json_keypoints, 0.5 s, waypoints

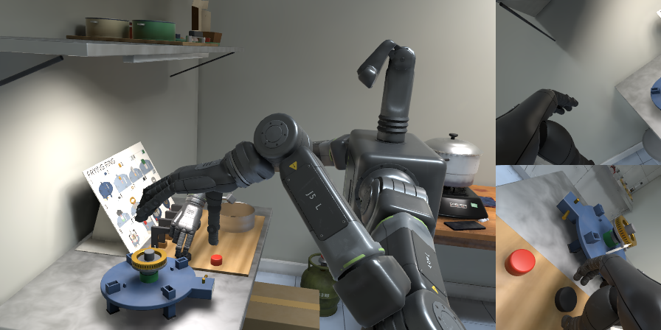R 515 -134 903, 21 0 -98, 0 100 0, 56, tips 15 11 124, 24 82 126, 7 83 126, -10 40 66, -22 39 60. L 372 363 1223, 30 0 -95, -95 0 -30, 96, tips 15 12 123, 21 -106 124, 4 -106 125, -13 -107 122, -28 -104 102. Base. Camera 182 963 1510, 13 -95 -28, -99 -16 5
{"right": {"points": [489.7, -134.0, 1020.3, 514.6, -172.1, 902.9, 514.8, -95.9, 902.9], "thumb": [15.0, 11.3, 124.4], "index": [23.8, 82.3, 125.5], "middle": [6.5, 82.8, 125.7], "ring": [-10.3, 40.1, 66.0], "little": [-21.7, 38.6, 59.9]}, "left": {"points": [336.0, 363.3, 1337.1, 316.4, 363.4, 1205.3, 427.2, 363.1, 1239.9], "thumb": [15.0, 12.0, 123.1], "index": [21.1, -105.7, 124.2], "middle": [4.0, -106.2, 125.3], "ring": [-12.6, -106.9, 121.5], "little": [-28.1, -104.4, 102.2]}, "base": [0.0, 0.0, 0.000]}

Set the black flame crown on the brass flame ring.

{"right": {"points": [489.7, -133.6, 1007.2, 514.7, -163.0, 889.8, 514.8, -104.1, 889.8], "thumb": [15.0, 19.0, 124.4], "index": [23.8, 72.5, 125.6], "middle": [6.5, 71.2, 125.7], "ring": [-10.3, 40.0, 65.9], "little": [-21.2, 38.7, 59.3]}, "left": {"points": [336.0, 363.3, 1337.0, 316.6, 363.4, 1205.2, 427.3, 363.1, 1239.9]}, "base": [-0.1, 0.0, 0.000]}
